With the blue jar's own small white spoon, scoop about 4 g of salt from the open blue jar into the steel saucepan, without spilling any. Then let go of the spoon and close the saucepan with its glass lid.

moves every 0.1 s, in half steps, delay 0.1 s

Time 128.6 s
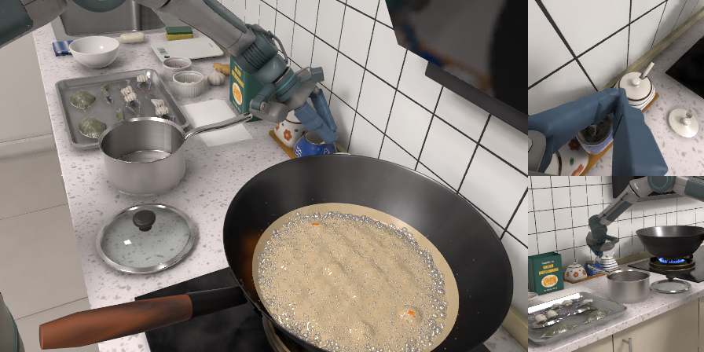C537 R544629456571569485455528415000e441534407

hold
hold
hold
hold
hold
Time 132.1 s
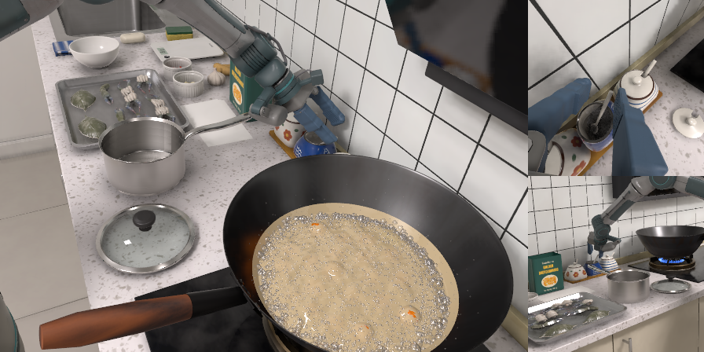C537 R544629456572570495459536416040e441529404

R492498502523490500500
R490498501516492500500
R493498500511494502500
hold
R497498498
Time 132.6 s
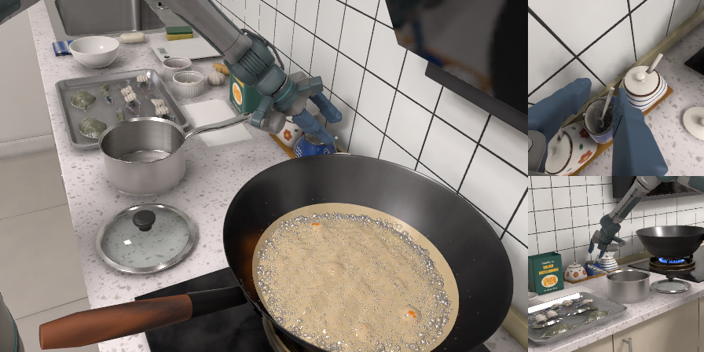C537 R543629457571570509464547420040e442524400

hold
hold
hold
hold
hold
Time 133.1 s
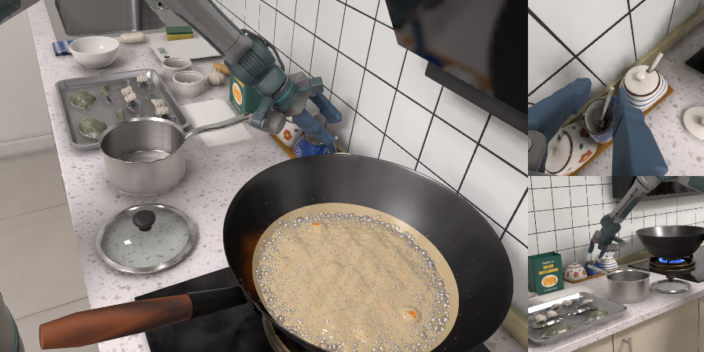C537 R543629457571570509464547419040e442524400

hold
hold
hold
hold
hold
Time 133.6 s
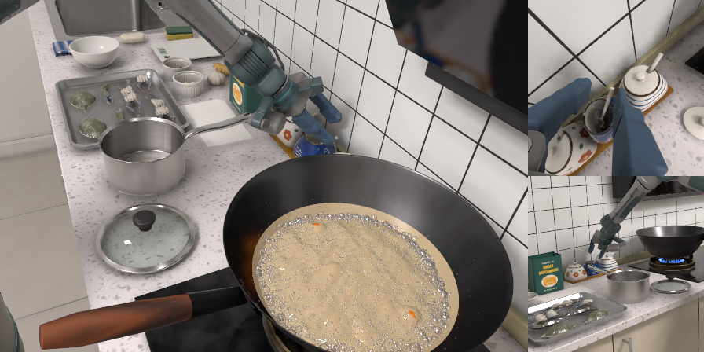C537 R543629457571570509464547419040e442524400

hold
R504500498501500498478
R513504498501500498476
R522510499
R525510501
